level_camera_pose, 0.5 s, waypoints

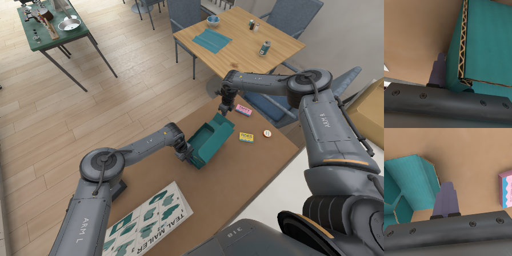R 214 734 442, 8 100 -6, 67 -1 74, 0. L -7 784 142, 37 85 -38, 67 4 74, 14. Base. Camera 809, 0 91 42, 100 0 0
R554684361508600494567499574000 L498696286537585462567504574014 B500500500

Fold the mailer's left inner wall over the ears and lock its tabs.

R544687350513598487567501574000 L498698284538582458567507574009
